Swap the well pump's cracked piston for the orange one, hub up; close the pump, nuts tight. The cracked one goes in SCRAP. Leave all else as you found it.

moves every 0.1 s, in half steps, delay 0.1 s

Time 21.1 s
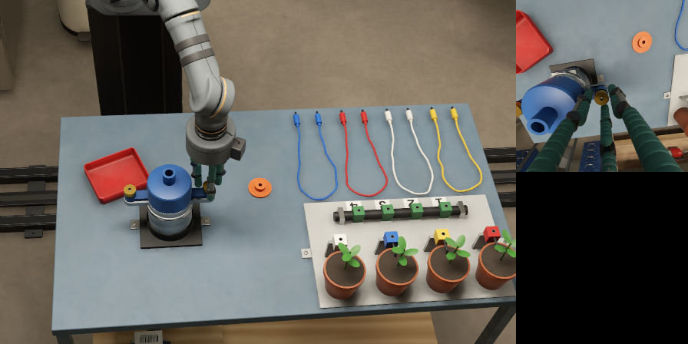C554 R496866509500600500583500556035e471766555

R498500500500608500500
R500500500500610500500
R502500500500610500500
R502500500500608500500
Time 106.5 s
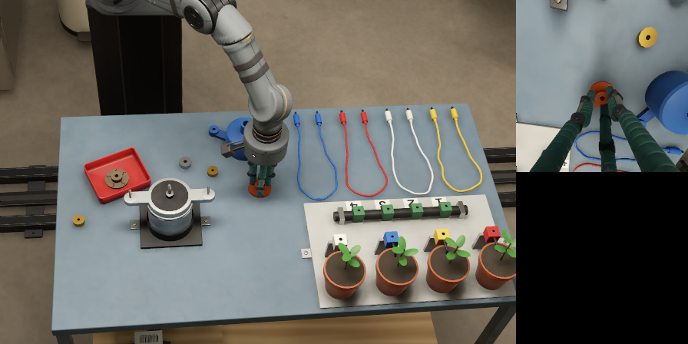C554 R526899534500600500414500551024e492786563

hold
R500500500500500500492
hold
hold
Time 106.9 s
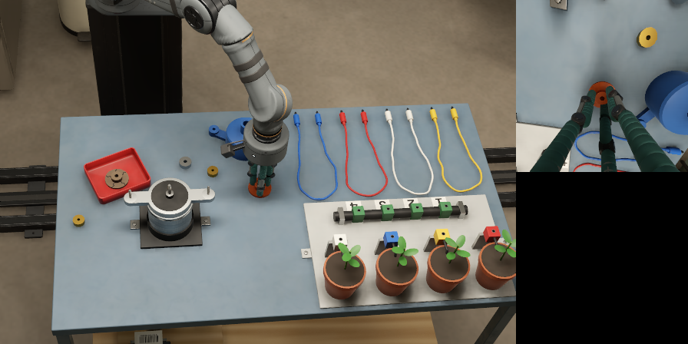C554 R526899534500600500414500551024e492786563

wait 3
R500492500
R500484500
R500474500
R500464500
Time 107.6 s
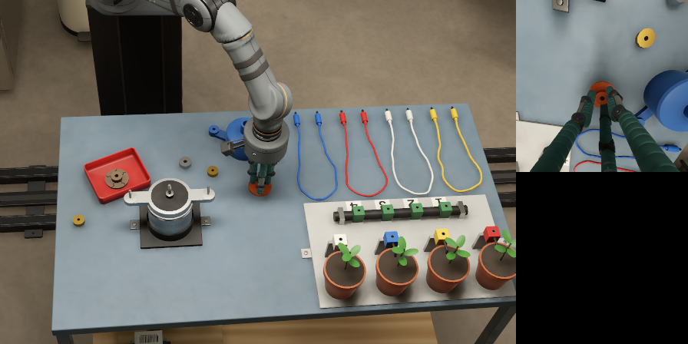C554 R526897534500600500414500551024e492785563

R496448499500498500500
R491432496500496500500
R477418488500494502500
R464412480500494502500
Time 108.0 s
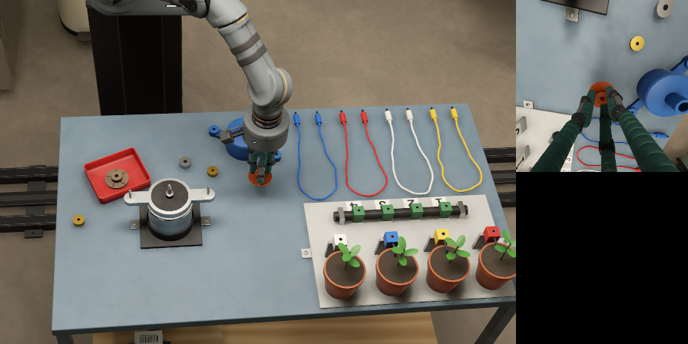C554 R525884534500600499413501549024e489777565

R450414472502492500500
R439422466502492500500
R428430462500492502500
R421442459500492502500
